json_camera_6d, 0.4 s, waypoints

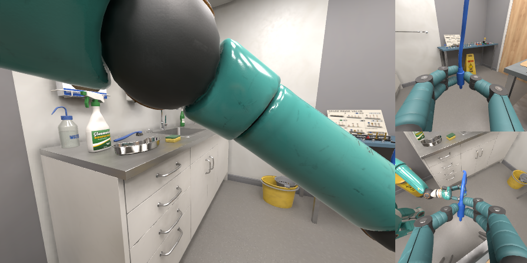R 499 -166 97, -42 63 66, 80 -8 59, 6, tips 0 -12 144, 12 11 146, -12 12 146. L 411 83 284, 81 -5 59, 59 20 -78, 7, tips 0 12 144, 12 -12 146, -12 -13 146. Base. Camera 241, 0 -99 -14
{"right": {"position": [0.499, -0.166, 0.097], "rotation": [-0.422, -0.775, 0.470, 0.803, -0.080, 0.590], "gripper": 0.006, "thumb": [0.000, -0.012, 0.144], "index": [0.012, 0.011, 0.146], "middle": [-0.012, 0.012, 0.146]}, "left": {"position": [0.411, 0.083, 0.284], "rotation": [0.080, -0.978, -0.191, 0.588, 0.201, -0.784], "gripper": 0.007, "thumb": [0.000, 0.012, 0.144], "index": [0.012, -0.012, 0.146], "middle": [-0.012, -0.013, 0.146]}, "base": [0.000, 0.000, 0.000]}

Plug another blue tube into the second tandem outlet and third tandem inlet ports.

{"right": {"position": [0.500, -0.166, 0.097], "rotation": [-0.422, -0.776, 0.469, 0.803, -0.080, 0.590], "gripper": 0.000, "thumb": [0.000, 0.013, 0.130], "index": [0.012, -0.009, 0.137], "middle": [-0.012, -0.011, 0.136]}, "left": {"position": [0.411, 0.083, 0.284], "rotation": [0.080, -0.978, -0.190, 0.588, 0.201, -0.783], "gripper": 0.000, "thumb": [0.000, -0.014, 0.129], "index": [0.012, 0.009, 0.136], "middle": [-0.012, 0.008, 0.136]}, "base": [-0.129, 0.002, 0.068]}
